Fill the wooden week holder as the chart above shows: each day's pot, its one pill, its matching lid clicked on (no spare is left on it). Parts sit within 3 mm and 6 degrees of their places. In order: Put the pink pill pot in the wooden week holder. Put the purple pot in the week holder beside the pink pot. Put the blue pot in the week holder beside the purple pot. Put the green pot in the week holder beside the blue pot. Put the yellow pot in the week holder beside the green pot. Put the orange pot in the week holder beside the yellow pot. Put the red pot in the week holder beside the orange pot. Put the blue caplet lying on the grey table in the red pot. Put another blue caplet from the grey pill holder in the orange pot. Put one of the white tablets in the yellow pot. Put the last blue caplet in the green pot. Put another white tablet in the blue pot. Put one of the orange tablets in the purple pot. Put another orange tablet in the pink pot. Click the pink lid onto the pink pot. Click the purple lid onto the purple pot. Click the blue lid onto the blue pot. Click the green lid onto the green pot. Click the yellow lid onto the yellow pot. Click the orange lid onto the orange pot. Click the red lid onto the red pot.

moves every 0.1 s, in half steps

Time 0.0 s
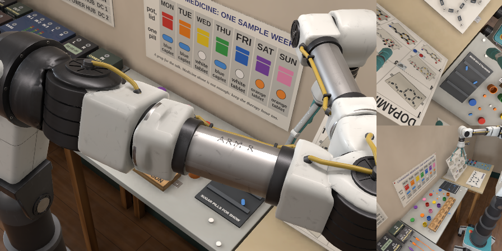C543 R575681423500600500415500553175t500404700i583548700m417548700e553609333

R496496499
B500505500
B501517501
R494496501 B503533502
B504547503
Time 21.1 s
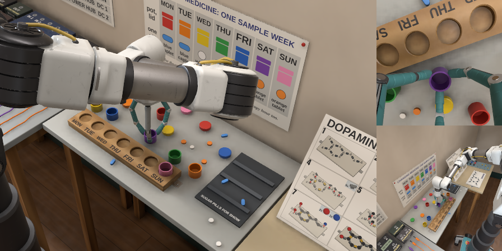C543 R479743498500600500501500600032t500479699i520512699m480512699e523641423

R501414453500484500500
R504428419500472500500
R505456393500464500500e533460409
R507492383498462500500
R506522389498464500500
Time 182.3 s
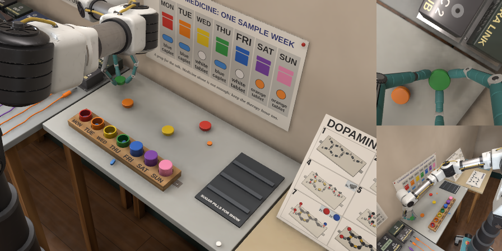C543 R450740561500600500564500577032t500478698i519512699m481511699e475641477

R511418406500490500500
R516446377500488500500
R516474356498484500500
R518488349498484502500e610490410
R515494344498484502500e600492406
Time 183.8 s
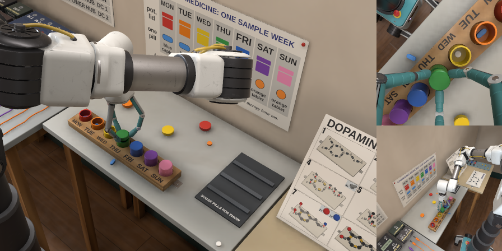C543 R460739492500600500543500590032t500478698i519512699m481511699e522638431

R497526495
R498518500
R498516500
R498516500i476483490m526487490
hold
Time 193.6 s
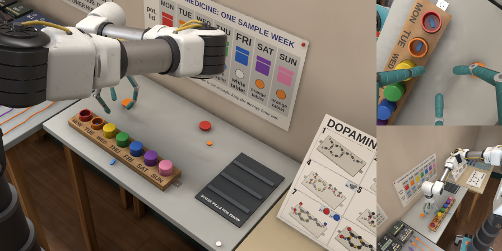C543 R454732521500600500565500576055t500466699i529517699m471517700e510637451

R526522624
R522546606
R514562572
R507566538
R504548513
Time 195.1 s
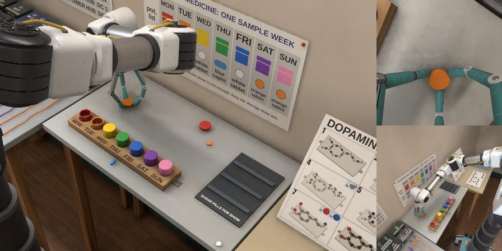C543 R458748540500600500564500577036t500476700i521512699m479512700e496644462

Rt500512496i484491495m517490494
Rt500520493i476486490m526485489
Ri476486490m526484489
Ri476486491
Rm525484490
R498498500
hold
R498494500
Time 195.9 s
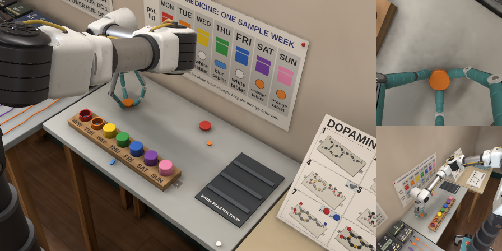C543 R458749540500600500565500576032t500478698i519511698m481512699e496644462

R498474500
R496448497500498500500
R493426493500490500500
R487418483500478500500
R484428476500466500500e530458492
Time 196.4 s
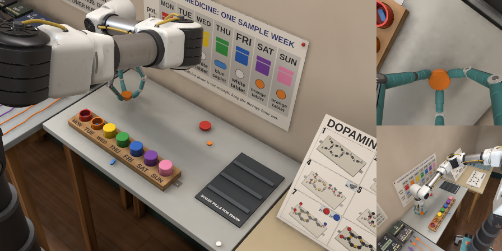C543 R458738539500600500560500580032t500478698i519511698m481512699e499640461

R478446469500458500500e526464493
R478464467500452500500
R476478465498450500500i476487491m525483490
R476486465498450500500
R475492464498450500500
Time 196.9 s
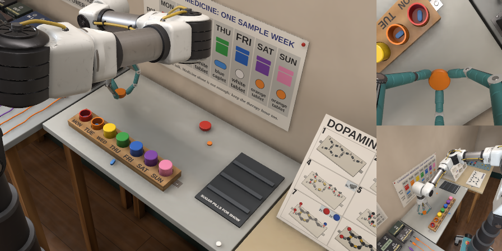C543 R454732533500600500531500595032t500478698i519512698m481512699e503635460

R475494464500450500500
R475496464500450500500
R475496464500450500500
R475498464500450500500e509488494
R476498465500450500500
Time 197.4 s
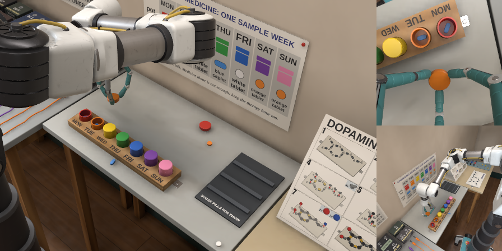C543 R449732526500600500498500600032t500478698i519512698m481512699e505634458

R476498465500450500500
R476498465498450500500
R475498464498450500500
R475498464498450500500
R475500464500450500500
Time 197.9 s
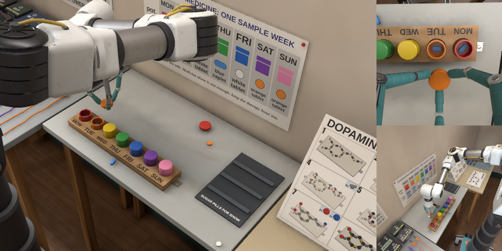C543 R445732519500600500465500594032t500478698i519512698m481512699e506632457

R475500464500450500500
R475502464500450500500e507490497
R475506464500450500500e504490499
R476510465500452500500
R478520467500456500500
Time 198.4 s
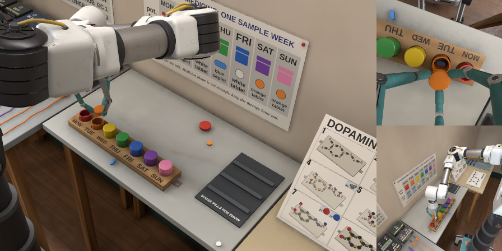C543 R441733512500600500436500577032t500478698i519512698m481512699e507630457

R481530472500462500500
R485536481500474500500
R490536490
R495530497500494500500
R496524499
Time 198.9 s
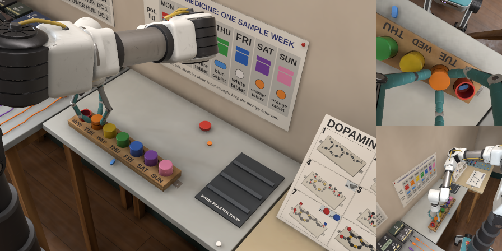C543 R439740510500600500425500567032t500478698i519512698m481511699e506633457

R498520498
R498518498
hold
hold
R498506498
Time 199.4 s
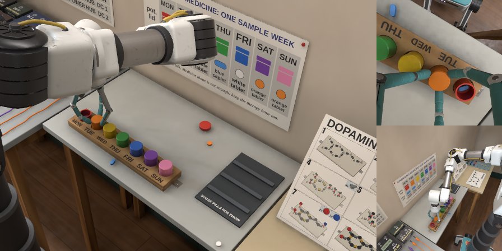C543 R438741510500600501425499566032t500478698i519511698m480511699e506634457

R498498498
R499492496
R497488495498504500500
R497488495500516500500
R496490497500530500500
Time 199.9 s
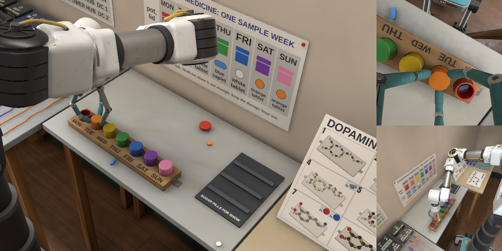C543 R438739509500600500428500569032t500478698i518511698m480511699e506634457

R496494497500542500500e504508493
R496496499500548500500
R496498499500552500500
R496498499500552500500
R496498499500552500500
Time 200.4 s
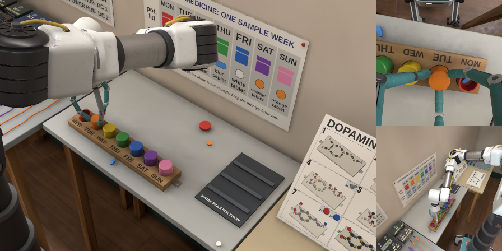C543 R438739509500600500454500589032t500478698i518511698m480511699e506636455

R496498499500552500500
R498498500500552500500
R498498500500552500500e502512492
R498498500500552500500
R498498500500552500500
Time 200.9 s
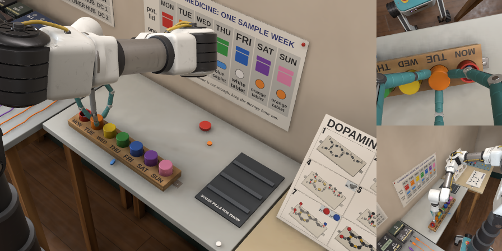C543 R438739509500600500487500599032t500478698i518511698m480511699e506640454

R496498499500552500500
R496498499500552500500
R496498499500552500500t499518495i478486491m526483489
R498498500500552500500
R498498500500552500500
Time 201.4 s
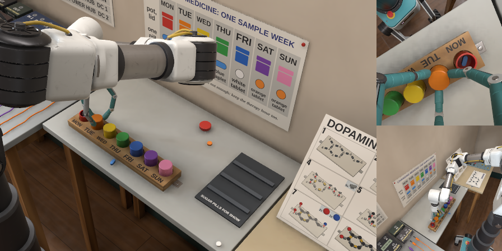C543 R438739509500600500523500597032t500477698i519511698m480511699e506643452

R496500499500552500500e500514492
R496500499500552500500
R496498499500552500500
R496498499500552500500
R496498499500548500500
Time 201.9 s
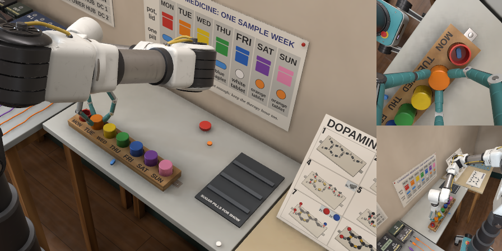C543 R438739509500600500555500584032t500478698i519511698m480511699e506647450

R498498500500536500500
hold
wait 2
R496498499
hold
Rt499514496i483490494m520487492
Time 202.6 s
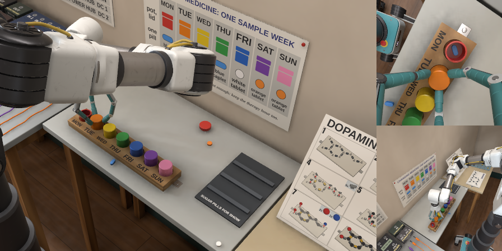C543 R438739509500600500565500576032t500477698i519511698m480511699e505649450

R496502499t500505499i494497499m507496498
R496506499t500499500i501500500m499500500
Rt500499500i501500500m499500500
Rt500498500i501500500m499500500
Rt500498500i502501500m498501500
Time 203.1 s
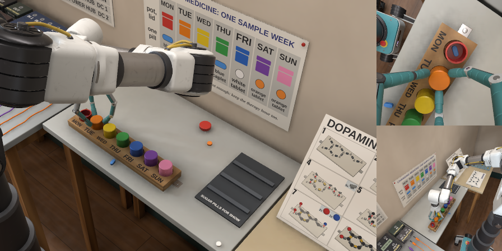C543 R438740509500600500565500576037t500475698i521512699m478512699e505649450

R500492500t500494500i506503500m494503500
R506472499t500492500i508505500m492505500
R520452500t500493500
R556450503t500496501i504502501e539458479
R595458505
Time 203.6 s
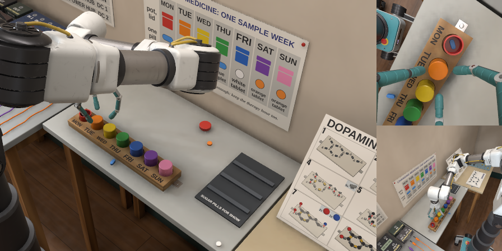C543 R443734510500600500565500576056t500466699i529517699m470517699e508646448

R629474507
R644486506
R649494507
R651496508e544466442
R649498507e539466447
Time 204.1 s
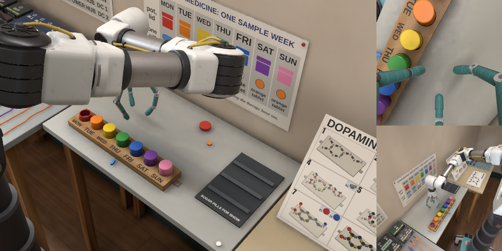C543 R471732511499600500565500576056t500466699i530517700m470517699e518639437

R651496508
R649498507500500498500
R651496508
R651498508
R649500509
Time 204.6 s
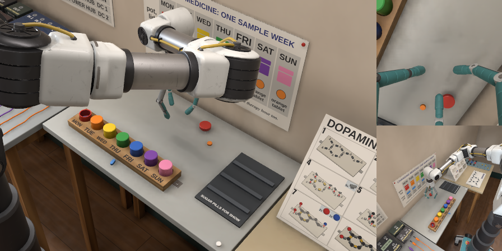C543 R501732513500600500565500576056t500466699i530517700m470517699e524634428

R641518508e506492489
R627540507
R589560504
R551570500
R518554500
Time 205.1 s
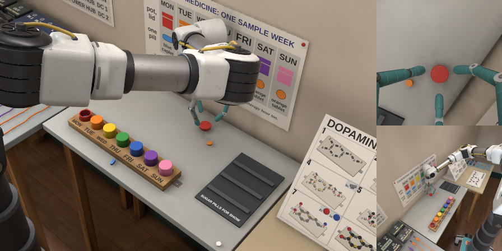C543 R521741514499600500565501576056t500466699i530517700m470517699e524635428

hold
hold
hold
hold
hold
R496516497t500505500i495497500m504498500
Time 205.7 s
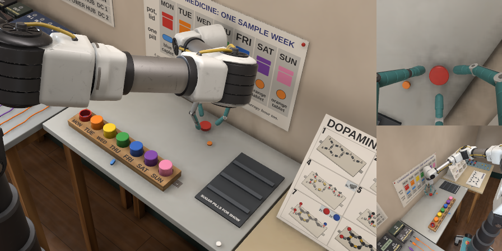C543 R521744514500600500565500576056t500466699i530517700m470517699e523637428

R496530497t500511500i490494500m509495500
R496530497t500512500i489494500m510494500
R498518500t500510500i495497500m510494500
Rt500505500i495497500m504498500
Rt500504498i492496497m505497498
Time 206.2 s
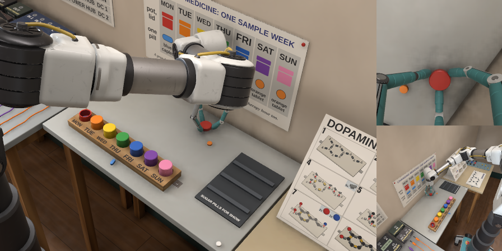C543 R521748514500600500565500576035t500478700i521512700m479512700e522639429

Rt500511496i482490494m515491495
Rt500519493i473485489m525486490
Rt500520493i473485489m526486490
hold
Rt500518494m526486490
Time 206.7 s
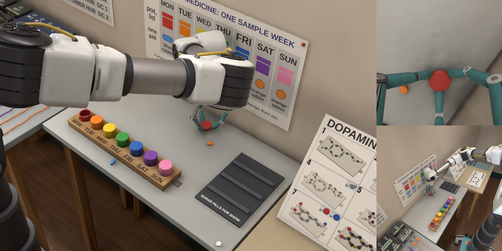C543 R521749514500600500565500576032t500480698i519511699m479512699e522639429

Ri473484489
R498494500
R498472500
R494446499
R473416501500506500500e518460491
R447402502498512500500
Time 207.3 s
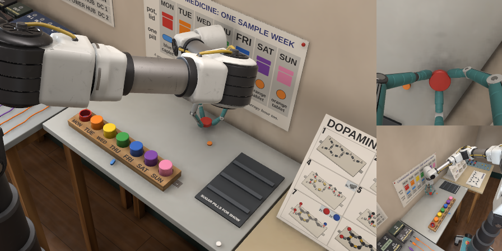C543 R521743514500600501565500576032t500480698i519511699m479512699e523637427

R410418502498520500500m527487490
R379444504498526500500
R358472506500530500500
R350486507500532500500e481516533
R345494508500532500500e475520542
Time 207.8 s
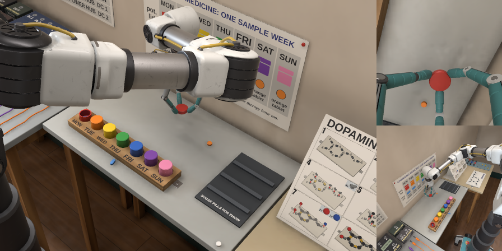C543 R499732515501600500577500564032t500480698i519511699m480512699e523634430

R346496506500532502500e470524547
R346498506500532502500e465528550
R346498506500532502500e461532553
R345498508500532500500e454534558
R346498506500534500500t500517495i472486489e449534561
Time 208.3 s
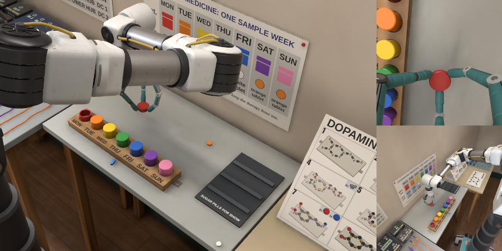C543 R470732517500600500589500546032t500480698i519511699m480512699e516640440

R345498508500534500500
R346498506500534500500
R346500506500532500500
R350504505500532500500
R373520505500528500500e429540549
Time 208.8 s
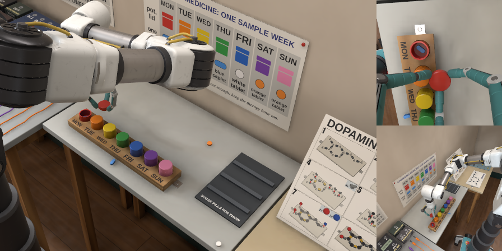C543 R440732518500600499597500525032t500480698i519512699m480512699e503647453

R399534504502522500500e440538535
R438542502
R467542500
R486532499
R496526499t500516495m528487489
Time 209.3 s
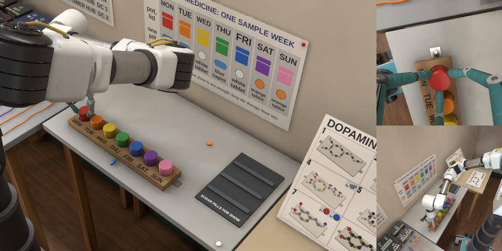C543 R427739519500600500599500516032t500480698i519512699m480512699e494654458

R498518500
R498518498
hold
hold
R498506498
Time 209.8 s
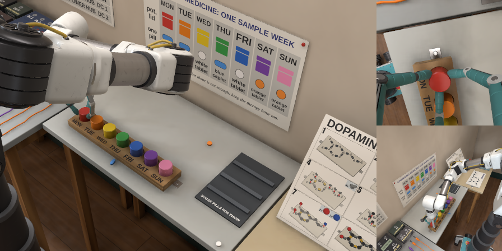C543 R427741519500600501599500516031t500480698i519512699m479512698e494654458

R498498498
R498492498
R496488497500498500500
R496488497500484500500
R496490497500468500500
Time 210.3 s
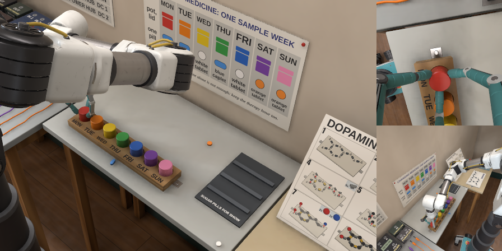C543 R427739519500600500598500519032t500480698i519512699m480512698e494654458

R496494497500456500500e506478509
R498498498498450500500
R498498500500450500500
R496498499500448500500
R496498497500448500500
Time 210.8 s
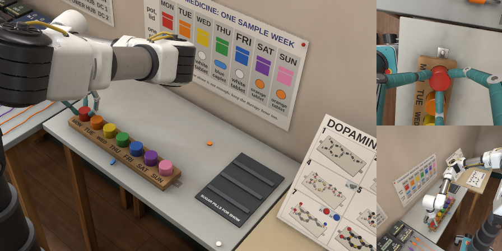C543 R427739519500600500586500550032t500480698i519512699m480512698e495650459

R498498498500448500500
R496498497500448500500t500516496m528488490
R498498500500450500500e504478511
R498498500500464500500
hold
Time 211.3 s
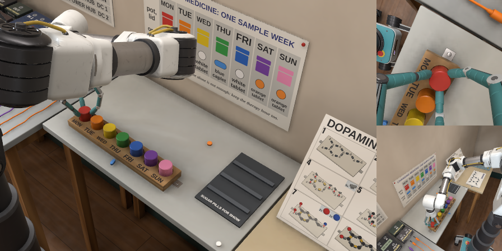C543 R427739519500600500567500575032t500479699i519511699m480512698e496647461

hold
hold
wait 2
R498502500t500508498i485493496m515494496
R498506500t500501500i500500501m500500501
Rt500499500i501500500m499500500
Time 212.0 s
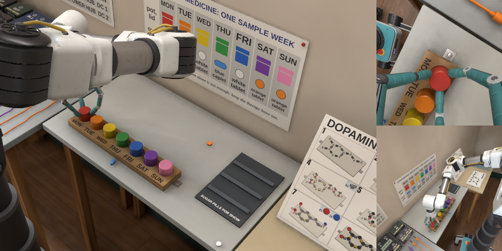C543 R427739519500600500565500576033t500479699i520512700m479513699e496646461

R496504497500498498500t500498500i501500500m499500500
R496498497t500498500i501500499m499501499
R496494497t500498500i502501500m498501500
R498474500500500500500t500491500i508505499m492505500
R498452500t500488501i509506500m491505501
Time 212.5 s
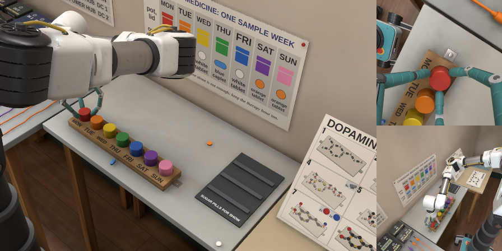C543 R427739518500600500565500576042t500474699i524514700m475515699e496646461

R499420496
R500396488t500495500m497501500
R504382472e536440495
R509380457t500499500i501500500e543434488
R510384439
